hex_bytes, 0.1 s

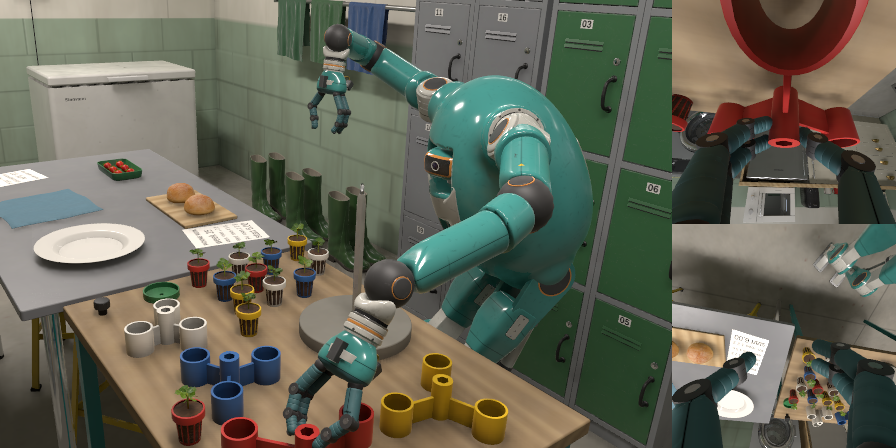R -15 371 1759, -11 98 -14, 78 0 -63, 61, tips 0 -40 145, 12 38 146, -12 38 146. L -16 584 734, -46 77 -45, 70 -1 -72, 25, tips 0 22 145, 12 -20 147, -12 -20 147. Base. Camera 675, 1 35 94, 100 -3 0

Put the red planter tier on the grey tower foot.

8008008008008008008398008008008008008008008008007CF7BA6F9800800800EBF800800800800800800800800800800800800
